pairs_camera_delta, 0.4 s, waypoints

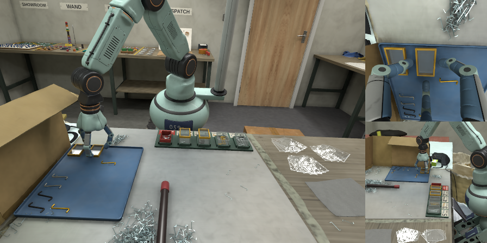R -318 95 787, -10 88 47, 86 31 -40, 60, tips 0 -39 146, 33 19 147, -33 19 147. Base. Camera 488, 4 -89 -45

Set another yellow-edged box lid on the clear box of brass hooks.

position x=-2 y=+12 z=+8 rotation rx=+0.1 ry=-0.2 rz=+0.1 grip=+1 thumb thumb_x=+0 thumb_y=+0 thumb_z=+0 index index_x=+1 index_y=+1 index_z=+0 middle middle_x=-1 middle_y=+1 middle_z=+0
